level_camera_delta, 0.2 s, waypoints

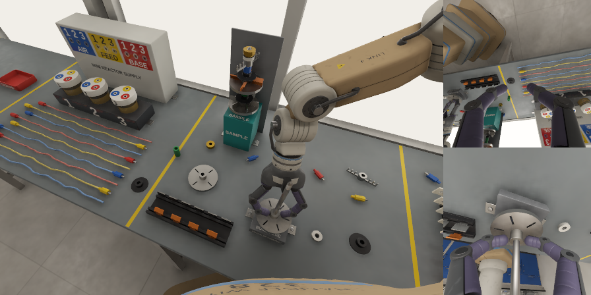R 130 512 188, -4 91 -42, 100 0 -9, 25, tips 0 -22 130, 0 19 131. L -376 297 158, 13 97 22, -86 0 52, 33, tips 0 25 146, 0 -25 147. Base. Head -14 52. Camera 566, 0 79 61, 100 0 0

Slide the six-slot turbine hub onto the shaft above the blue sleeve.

R500500500500501499517t500494500i500508499 L500500500500500500499t500500500i500500500 B500500500 E500499
